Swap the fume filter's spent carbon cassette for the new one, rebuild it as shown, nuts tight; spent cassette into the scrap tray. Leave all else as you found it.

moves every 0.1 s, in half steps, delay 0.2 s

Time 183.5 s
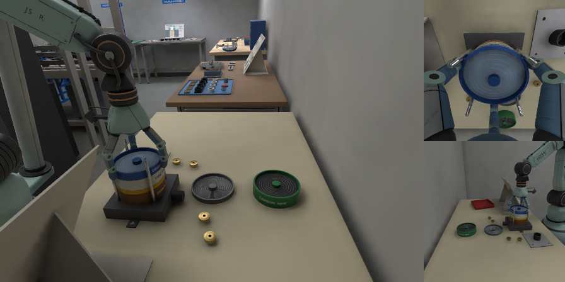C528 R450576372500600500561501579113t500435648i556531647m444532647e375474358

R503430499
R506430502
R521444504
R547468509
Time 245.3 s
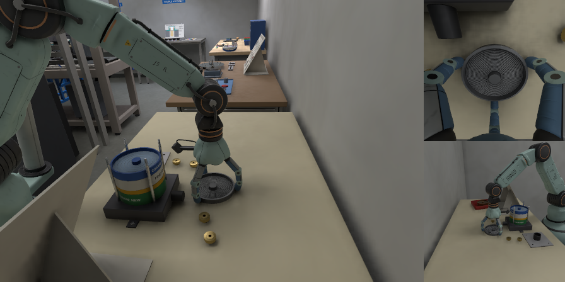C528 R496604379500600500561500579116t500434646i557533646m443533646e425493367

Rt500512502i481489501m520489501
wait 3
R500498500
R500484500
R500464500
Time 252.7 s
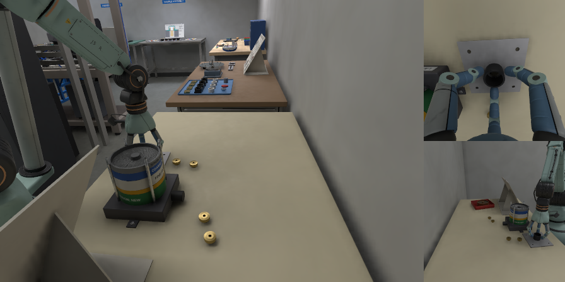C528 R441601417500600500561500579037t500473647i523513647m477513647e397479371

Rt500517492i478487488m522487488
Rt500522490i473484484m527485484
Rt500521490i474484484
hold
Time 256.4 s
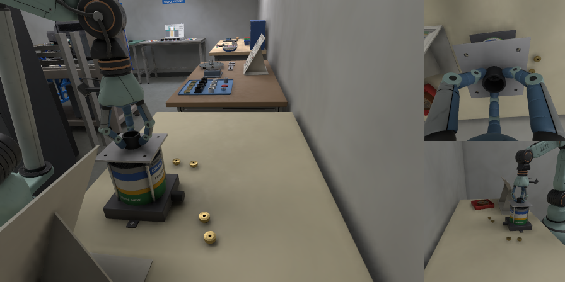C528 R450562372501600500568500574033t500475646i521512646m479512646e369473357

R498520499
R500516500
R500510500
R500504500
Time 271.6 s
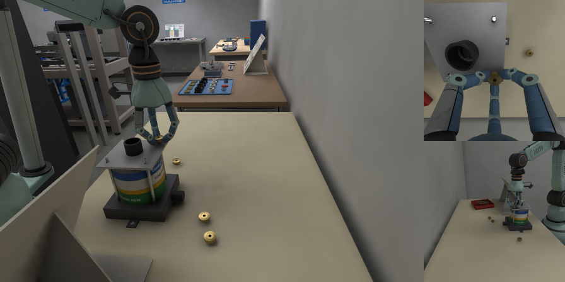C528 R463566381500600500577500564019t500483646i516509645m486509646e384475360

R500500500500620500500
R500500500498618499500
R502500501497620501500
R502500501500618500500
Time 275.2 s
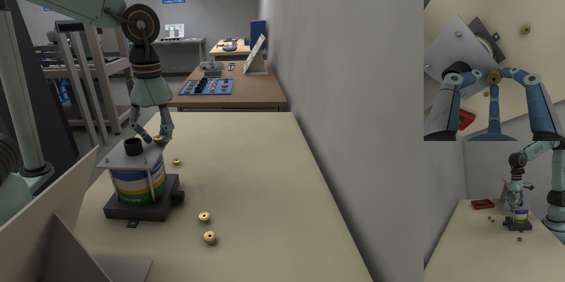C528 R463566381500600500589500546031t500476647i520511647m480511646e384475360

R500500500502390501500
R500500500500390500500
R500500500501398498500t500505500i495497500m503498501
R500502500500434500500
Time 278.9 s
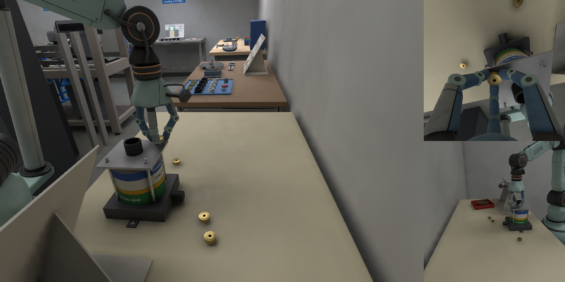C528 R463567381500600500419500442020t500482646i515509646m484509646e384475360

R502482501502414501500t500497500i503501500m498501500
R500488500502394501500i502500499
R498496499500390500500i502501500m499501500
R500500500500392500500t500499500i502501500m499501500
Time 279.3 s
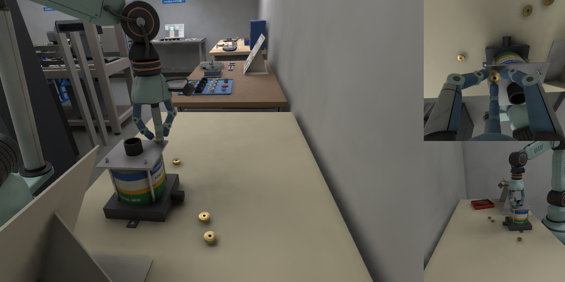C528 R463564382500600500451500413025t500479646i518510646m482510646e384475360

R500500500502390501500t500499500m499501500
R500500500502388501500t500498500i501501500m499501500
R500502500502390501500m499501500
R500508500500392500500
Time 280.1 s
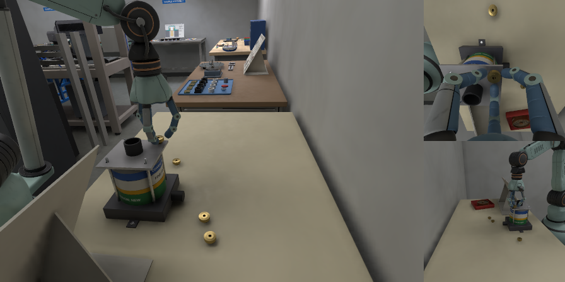C528 R463566381500600500591500457030t500477646i520511646m480511646e384475360

R500500500500390500500
R500500500502392501500
R500500500502392501500
R500500500500390500500
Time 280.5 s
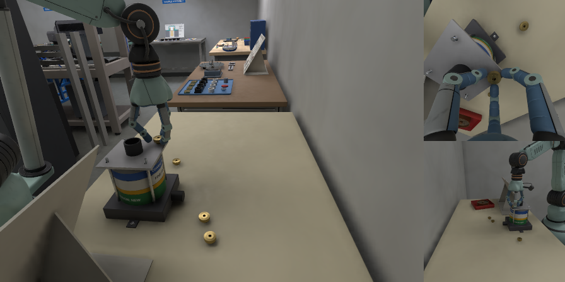C528 R463566381500600500592500538030t500477646i520511646m480512646e384475360

R500500500500390500500
R500500500502390501500
R500500500502398501500t500504500i496498500m504498500
R500502500500436500500
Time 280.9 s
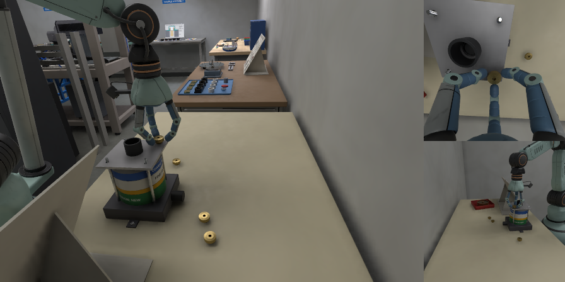C528 R463566381500600500535500594030t500477646i520511646m480512646e384475360

R500504500t500504500m504498500
R498504499500508500500t500504500i499499500m503498500
R498502499500530500500t500505498i492495497m507496497
R500500500500566500500t500511495i485491492m515491492
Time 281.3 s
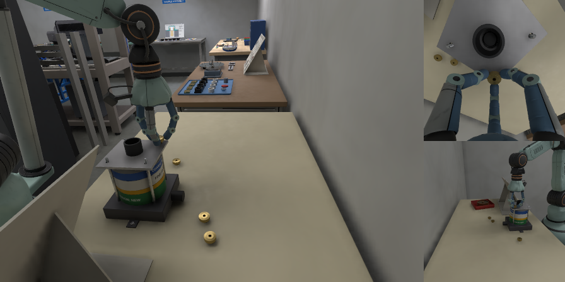C528 R463566381500600500498500600024t500480646i517510647m483510647e384475360

R500500500500600500500t500515492i479488487m520487487
R500500500498616499500t500515492i479489487m520487487
R500500500498620499500t500517491i477488485m522486485
R500500500500618500500t500519490i475486483m525485483
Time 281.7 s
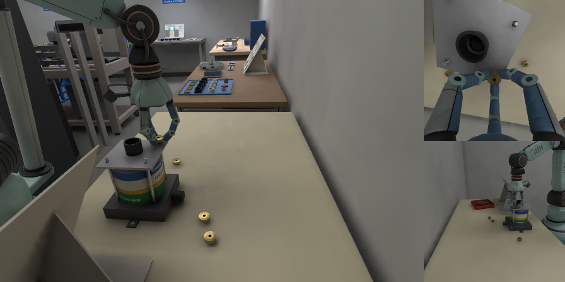C528 R463566381500600500552500586020t500482646i516509646m485509646e384475360

R500500500500618500500t500520489i474485482m526485482
R500500500500620500500
R500500500500620500500
R500500500500620500500
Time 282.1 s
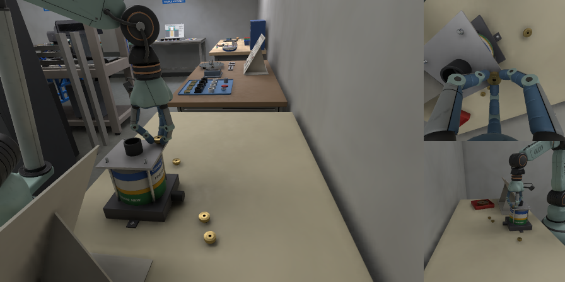C528 R463566381500600500599500514019t500482646i515509645m485509646e384475360

R500500500498620499500
R500498500498620499500
R500498500500620500500
R500500500500618500500
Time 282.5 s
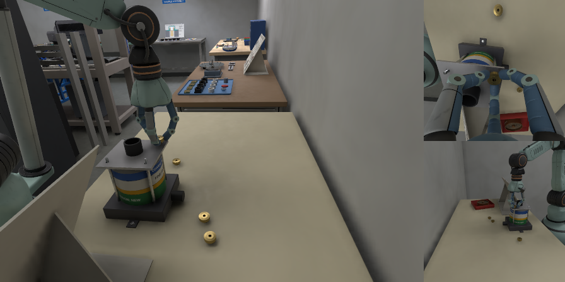C528 R463567381500600500573500431019t500482645i515509645m485509646e384475360

R500500500500618500500
R500500500498620499500
R500500500498620499500
R500500500500618500500
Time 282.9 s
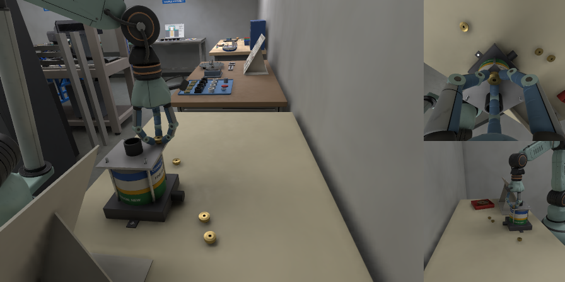C528 R463567381500600500492500400019t500482645i515509645m485509646e384475360

R500500500500610500500
R500498500499568502500
R500498500500526500500
hold
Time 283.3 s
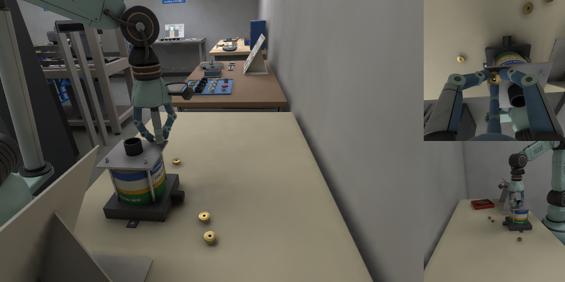C528 R463567381500600500422500438019t500482645i515509645m485509646e384475360

hold
R500496500t500515492i480489488m520488487
R502492501499492502500t500505498i493496497m507496497
R502486501500454500500t500499500i501500500m499501500
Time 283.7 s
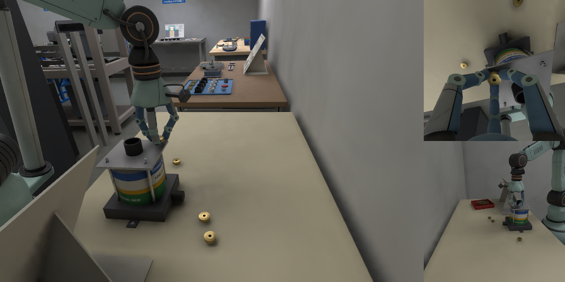C528 R463567381500600501419500442019t500482645i515509645m485509646e384475360

R502482501501412498500t500497500i503501500m498502500
R500484500501392498500
R500496500500392500500m498501500
R500502500499392502500t500498500i502501500m498501500
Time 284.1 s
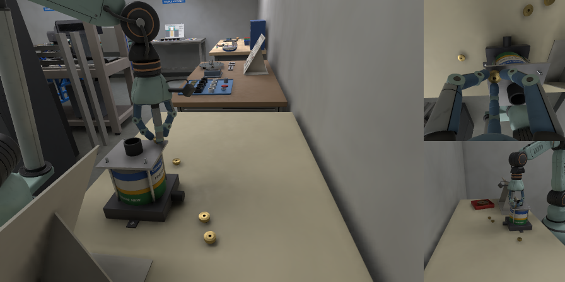C528 R463564382500600500452500413023t500480646i517510646m483510646e384475359

R500502500500390500500t500498501
R500500500502388501500t500498501i502501501m498501501
R498500499502390501500
R500508500500390500500m499500500
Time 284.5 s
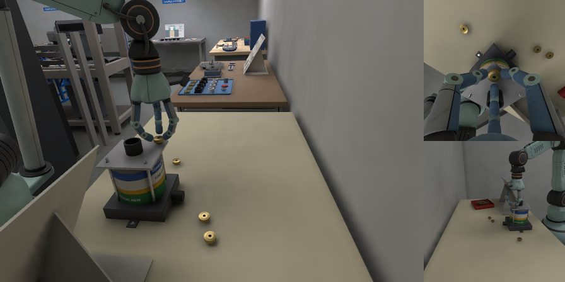C528 R463564382500600500531500405028t500478646i519511646m481511646e384475359

R500514500500390500500
R500510500502392501500
R500504500502390501500
R500500500500390500500
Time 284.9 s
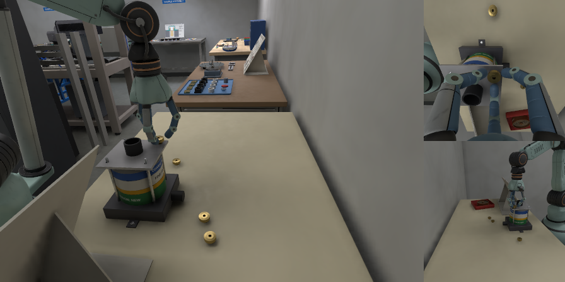C528 R463566381500600500591500458030t500477646i520511647m480511646e384475360

R500500500500390500500
R500500500500390500500
R500500500500390500500
R500500500502390501500
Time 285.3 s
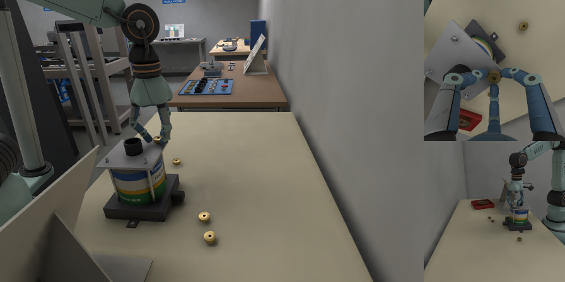C528 R463566381500600500593500538030t500477646i520511647m480511646e384475360

R500500500502390501500
R500500500500392500500
R500500500500398500500t500505500i495497500m504498500
R500502500500434500500
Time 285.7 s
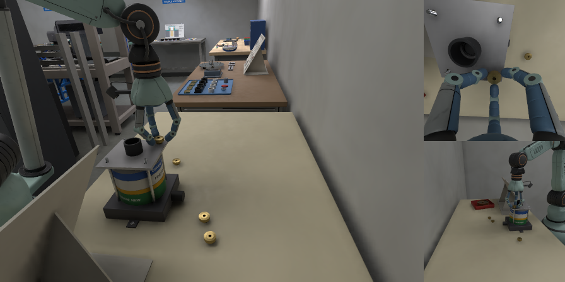C528 R463566381500600500535500594030t500477646i520511647m480511646e384475360

R498504499500478500500t500505500i495497500m504498500
R498504499500508500500t500501500i498499499m501500500
R500502500500530500500t500509495i487493493m511494494
R500502500500566500500t500517491i478487486m521487487
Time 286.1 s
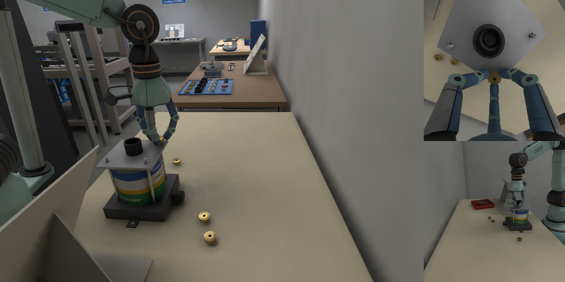C528 R463566381500600500498500600023t500481647i517510647m483510647e384475360

R500502500500600500500
R500500500500616500500i478489487
R500500500498618499500t500518490i475488484m521486486
R500500500497620501500t500520489i472487482m523484484
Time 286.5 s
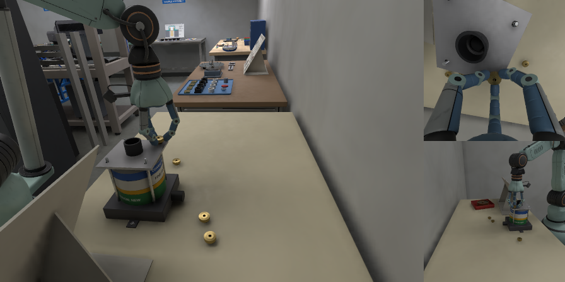C528 R463566381500600500552500586020t500482646i516508646m485510645e384475360

R500500500500622500500t500521488i471487480m524483482
R500500500500620500500i471487481
R500500500500618500500
R500500500500618500500
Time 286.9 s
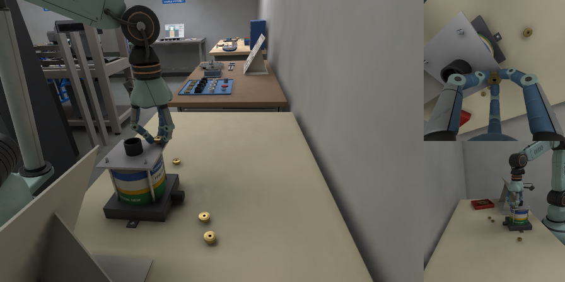C528 R463566381500600500599500513019t500483645i516508646m485510645e384475360

R500500500498618499500
R500500500498620499500
R500500500500618500500
R500500500500620500500
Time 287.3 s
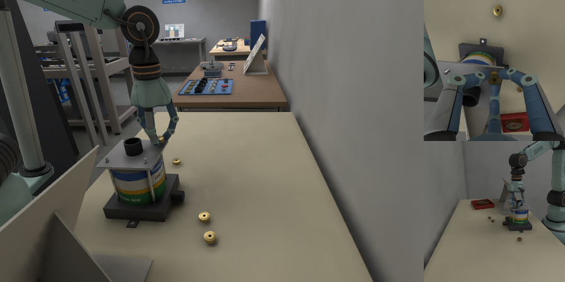C528 R463567381500600500573500432019t500483645i516508646m485509645e384475360

R500500500500620500500
R500500500498618499500
R498500499497620501500
R500500500500620500500
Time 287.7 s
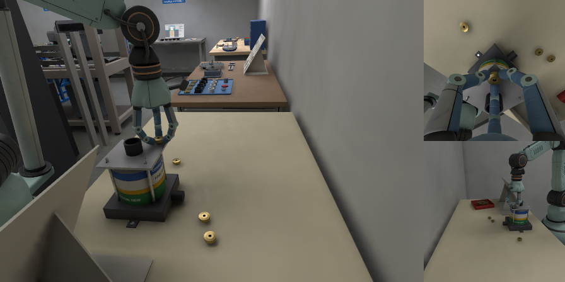C528 R463567381500600500492500400019t500483645i515508646m485509645e384475360

R500500500500612500500
R498500499500572500500
hold
Rt500518491i474489484m521484485
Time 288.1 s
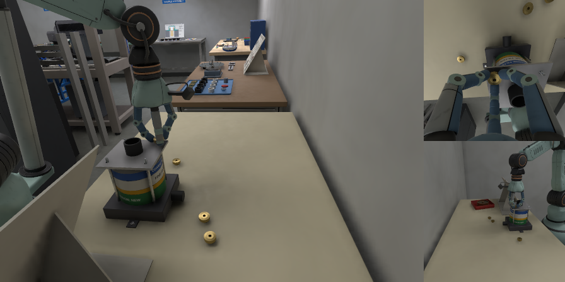C528 R463567381500600500422500438019t500483645i515508646m485509645e384475360

Rt500514493i479492488m516487489
Rt500512495i483493491m514489492
R500496500t500504498i494497497m505497497
R502494501500494500500t500499500i501500500m500501500
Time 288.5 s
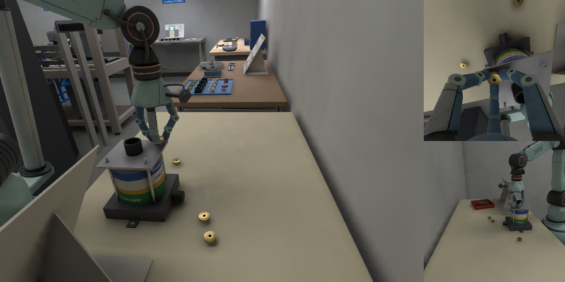C528 R463567381500600500419500441019t500482646i515509646m484509645e384475360

R502488501500456500500t500498500i503501500m498502500
R502482501500414500500
R500486500500392500500t500499499
R500496500500388500500t500499500i502501500
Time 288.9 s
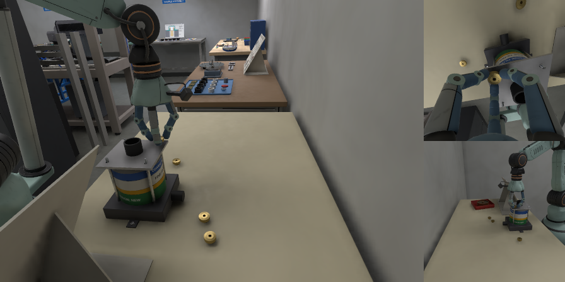C528 R463565381500600500434500425025t500480646i518509646m482510646e384475360

R500500500502392501500t500498500i502502500m499501500
R500500500502390501500t500498501m498501501
R500500500502388501500t500498501
R500502500500390500500
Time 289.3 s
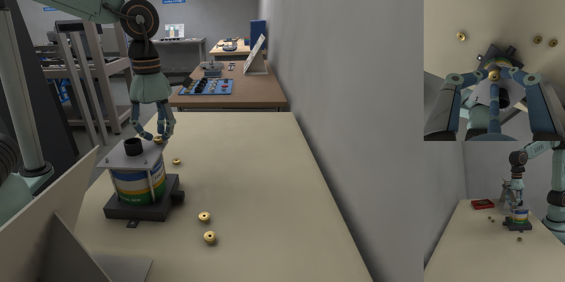C528 R463564381500600500510500401028t500478646i520511646m482511646e384475359

R500508500500390500500
R500514500502388501500
R500512500502390501500
R500504500500392500500
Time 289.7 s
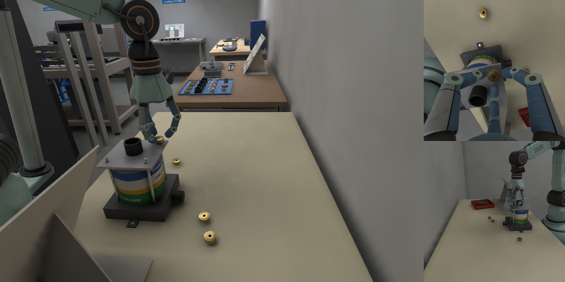C528 R463565381500600500580500440030t500477647i520511646m480512647e384475360

R500500500500390500500
R500500500502390501500
R500500500502390501500
R500500500500390500500
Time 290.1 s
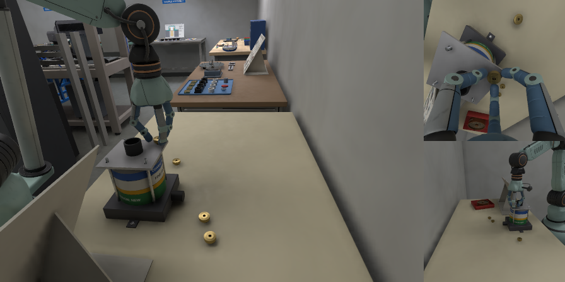C528 R463566381500600500598500518030t500477647i520511646m480512647e384475360

R500500500500390500500
R500500500502390501500
R500500500502390501500
R500500500500398500500t500505500i497498501m504497500
